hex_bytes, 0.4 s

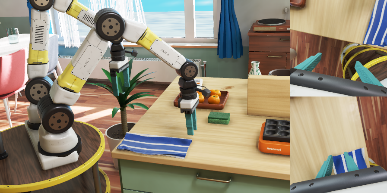R 137 734 1465, 5 100 -2, -37 0 -93, 37. L -160 641 1761, 0 100 0, -37 0 -93, 110. Camera 812, -3 36 93, 100 8 0

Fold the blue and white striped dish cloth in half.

759BBD84C801796800C2C80080080080080080000C
